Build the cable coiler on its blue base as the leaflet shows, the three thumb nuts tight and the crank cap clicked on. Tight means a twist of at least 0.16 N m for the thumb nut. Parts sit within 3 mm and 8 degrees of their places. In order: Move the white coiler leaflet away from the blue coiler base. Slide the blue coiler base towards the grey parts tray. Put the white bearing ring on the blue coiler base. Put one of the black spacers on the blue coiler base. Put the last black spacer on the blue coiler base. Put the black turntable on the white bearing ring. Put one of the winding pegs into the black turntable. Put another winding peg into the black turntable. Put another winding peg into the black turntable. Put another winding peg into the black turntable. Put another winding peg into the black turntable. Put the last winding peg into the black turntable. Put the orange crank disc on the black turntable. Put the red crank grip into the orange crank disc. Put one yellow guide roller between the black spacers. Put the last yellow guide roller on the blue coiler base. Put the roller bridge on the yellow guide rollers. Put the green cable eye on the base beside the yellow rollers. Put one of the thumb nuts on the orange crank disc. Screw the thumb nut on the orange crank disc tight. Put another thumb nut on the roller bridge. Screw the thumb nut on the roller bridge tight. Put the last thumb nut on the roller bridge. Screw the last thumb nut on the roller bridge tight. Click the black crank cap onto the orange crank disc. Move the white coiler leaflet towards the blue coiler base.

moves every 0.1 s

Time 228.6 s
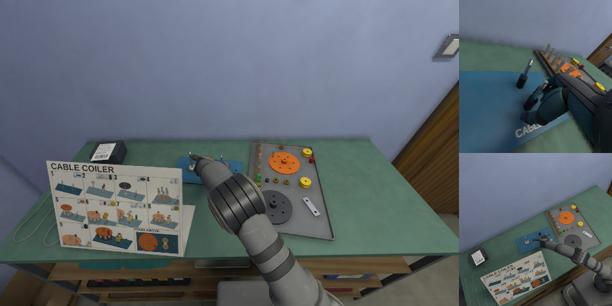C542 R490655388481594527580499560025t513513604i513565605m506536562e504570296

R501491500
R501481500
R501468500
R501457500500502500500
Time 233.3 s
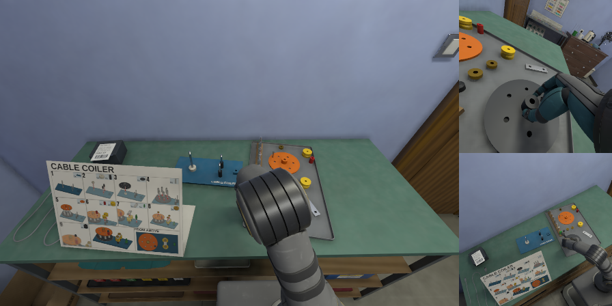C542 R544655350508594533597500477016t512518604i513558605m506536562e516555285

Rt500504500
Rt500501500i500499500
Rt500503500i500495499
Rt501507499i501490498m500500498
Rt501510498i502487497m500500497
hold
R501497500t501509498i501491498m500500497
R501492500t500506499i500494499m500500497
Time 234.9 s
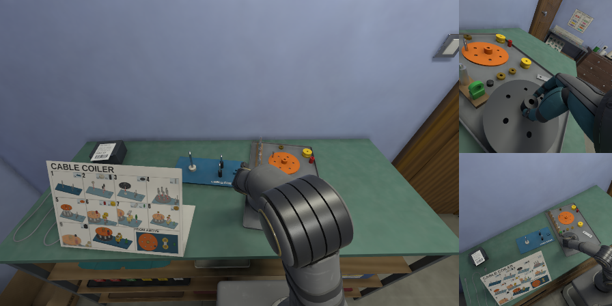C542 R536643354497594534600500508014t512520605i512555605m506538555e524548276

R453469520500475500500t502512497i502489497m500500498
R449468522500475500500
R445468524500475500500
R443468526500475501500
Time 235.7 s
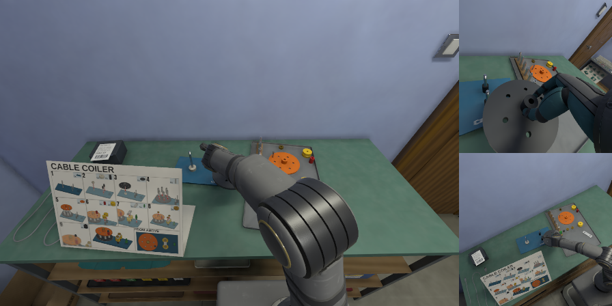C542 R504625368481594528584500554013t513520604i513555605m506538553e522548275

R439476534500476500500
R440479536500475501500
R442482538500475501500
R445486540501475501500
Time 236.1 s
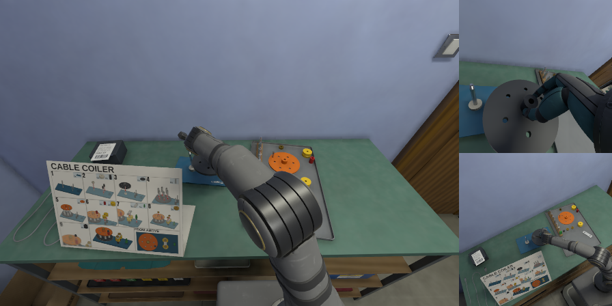C542 R482618379474594521565501576013t513520604i513555605m506538553e517553282

R449491540501475501500
R453496540501475501500
R459502538501475501500
R466507535500475501500
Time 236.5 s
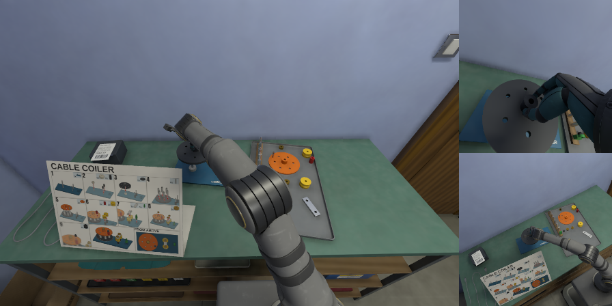C542 R467616389470594514545500589013t513520604i513555605m506538553e512562293

R474512530500476501500
R483514523501478502500
R490514516501482502500
R496512509501487502500
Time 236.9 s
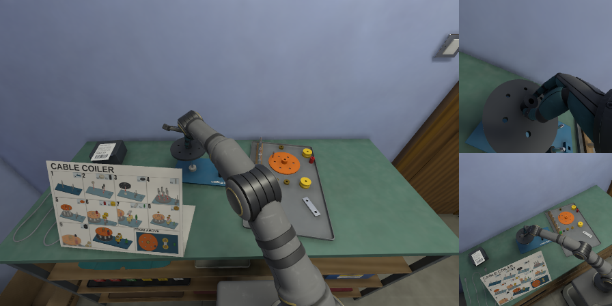C542 R458620398467594506519501598013t513520604i513555605m506538553e513571303

R498508505500491501500
hold
hold
hold
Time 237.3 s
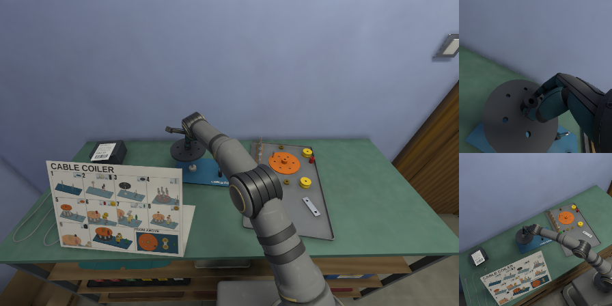C542 R457623399466594503511501599013t513520604i513555605m506538553e514573305

hold
hold
R502499499501500500500
R504500499
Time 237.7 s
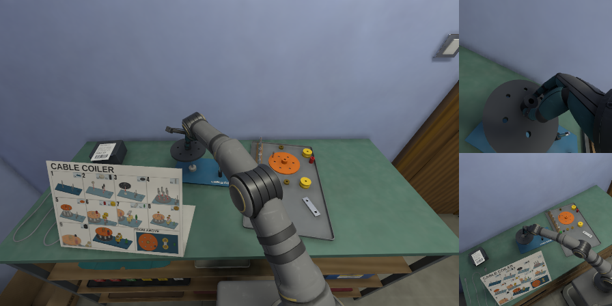C542 R457623399466594503511501599013t513520604i513555605m506538553e514573305

R504501499502500500500
R504503499
R502503500
R502505499
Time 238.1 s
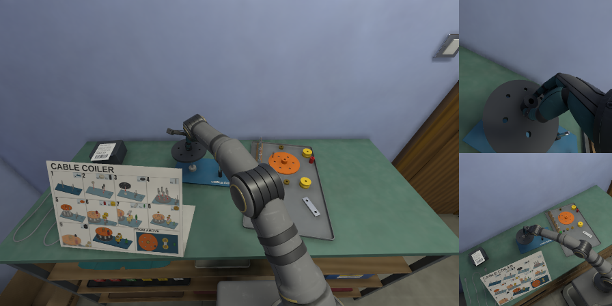C542 R458624399466594505511499599013t513520604i513555605m506538553e514571304

R501505500
R501506500
R501505500
hold
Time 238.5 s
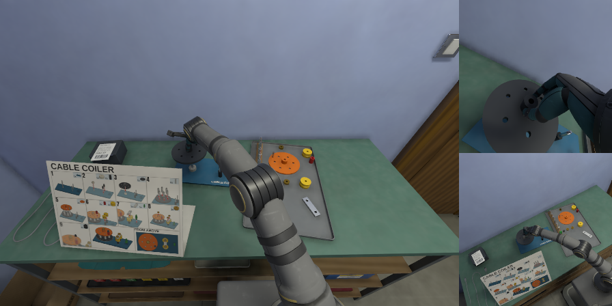C542 R458625399466594505511499599013t513520604i513555605m506538553e514572304

hold
hold
hold
R501503500
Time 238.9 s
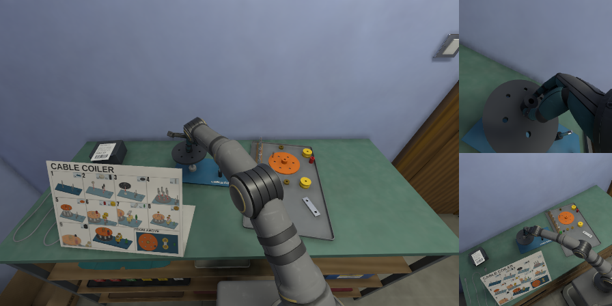C542 R458626399466594505511499599013t513520604i513555605m506538553e514572304

R501507500
R501517500
R501524500
R502533500
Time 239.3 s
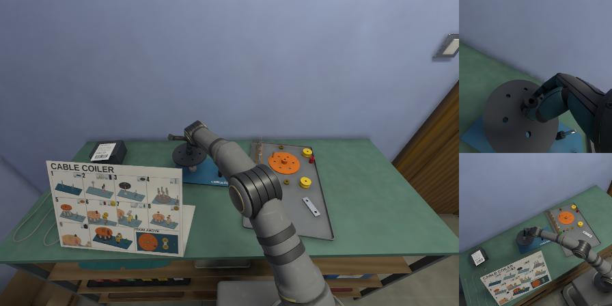C542 R458629399466594505511499599013t513520604i513555605m506538553e514573305

R502538500
R502539500
R501536499
R501530499
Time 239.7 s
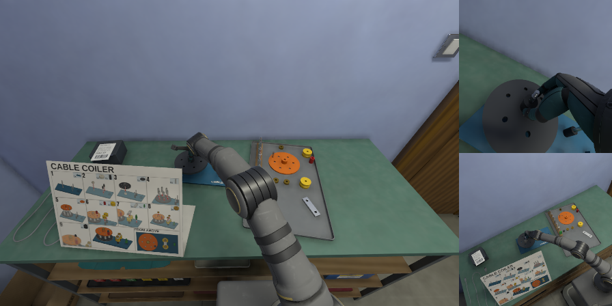C542 R458642399466594505511499599013t513520604i513555605m506537553e512576306

R501523499
R501516500
R501510500
hold
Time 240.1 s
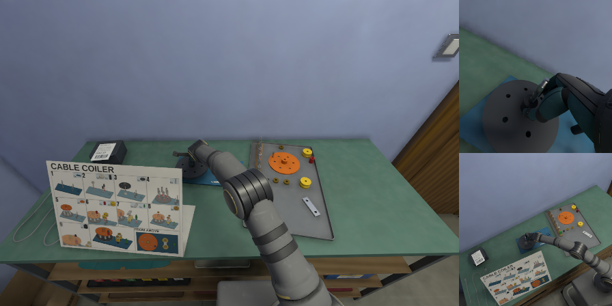C542 R458649399466594505511499599013t513520604i513555605m506537553e511579307

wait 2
Rt500509498i501491498
Rt500503499i500497499
Rt500499500i500501500
Rt500499500i500501500
Rt500498500i500502500
Rt500498500i500502500
Rt500494500i500507500m500500501
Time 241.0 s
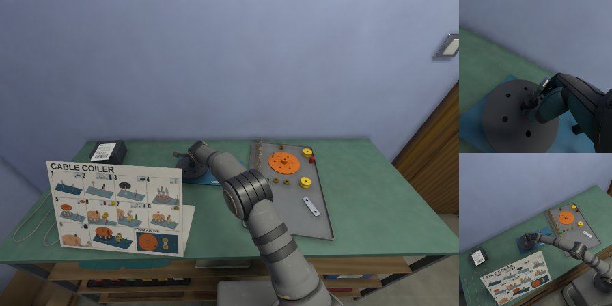C542 R458649399466594505511499599017t513518604i512558606m506537553e511579307

Ri500507500m500499505
Rt500497500m500499506
Rm500499506
Rm499500504
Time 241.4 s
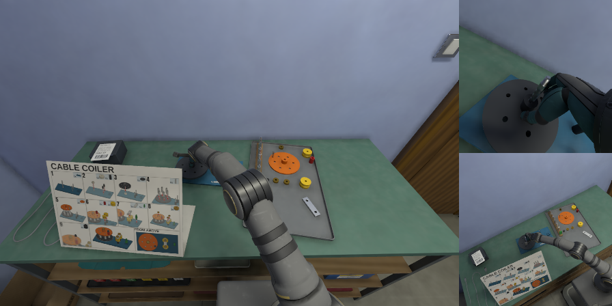C542 R458649399466594505511499599024t513513604i512565606m506536559e511579307

Rm499500503
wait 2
R501498500
R501494500
R501487500
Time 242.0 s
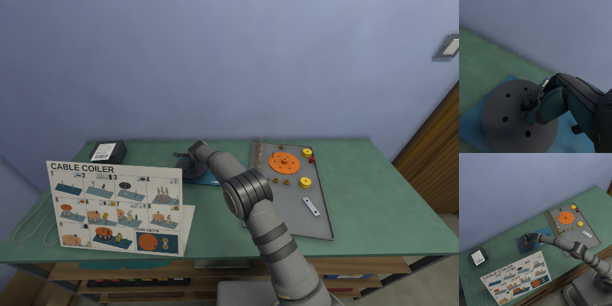C542 R458649399466594505511499599024t513514604i513565606m505536562e511579307

R501475500
R501462500
R501450500500501500500
R502445500500503501500
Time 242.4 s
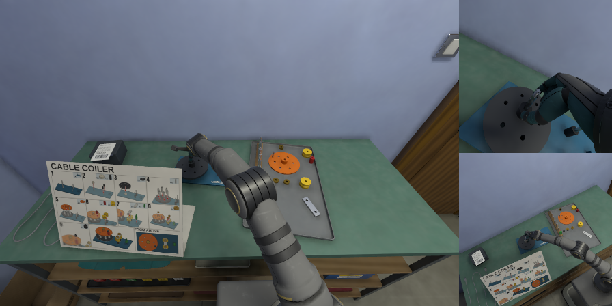C542 R458640399466594505511499599024t513514604i513565606m505536562e512575306

R505453502500508504500
R509467505501514506500
R517480510501519508500
R525487516502521508500
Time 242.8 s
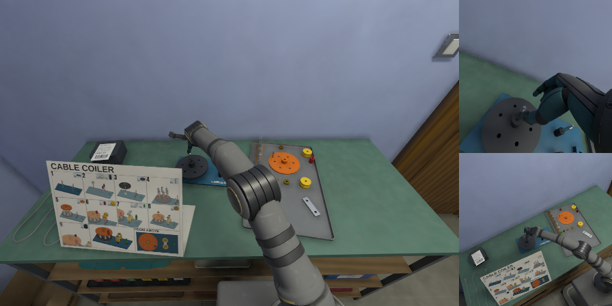C542 R460628400463593508520499598024t513514604i513565606m505536562e513571303

R535491522503522508500
R543494526503522508500
R552497530504522508500
R558500533504521507500
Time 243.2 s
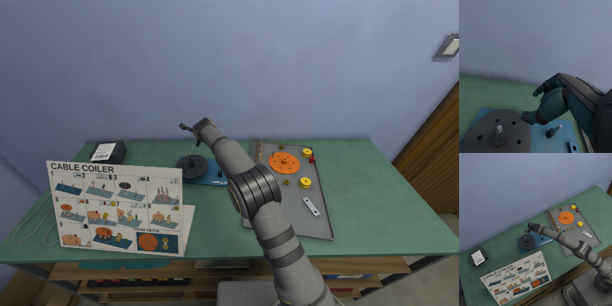C542 R472625409458588522545500589024t513514604i513565606m505536562e513571303

R562502533504520507500
R564503533504518506500
R565504531504516505500
R566507529504515504500
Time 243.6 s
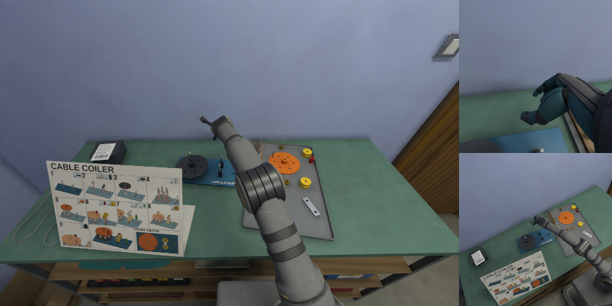C542 R491626419458584533562500578024t513514604i513565606m505536562e517574307

R566507527504514504500
R567509525504514504500
R568510524504513504500
R568511522504513504500
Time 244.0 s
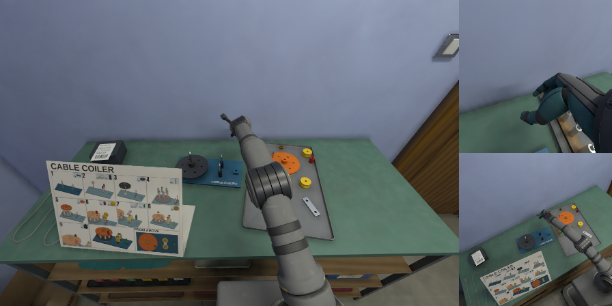C542 R511629428460581543573500568024t513514604i513565606m505536562e523578312

R569513519504512503500
R567514516504511503500
R562517513504510502500
R553518509503509502500
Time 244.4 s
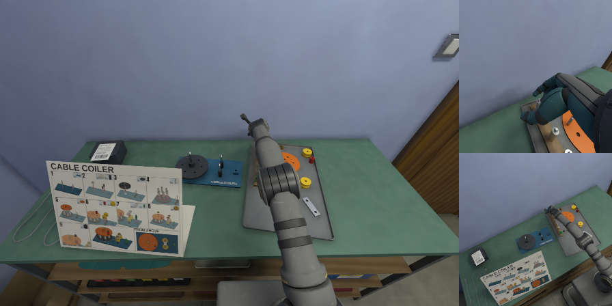C542 R532633434463578551581500559024t513514604i513565606m505536562e530583316

R539517506503508501500
R525515503502506501500
R513510501
hold
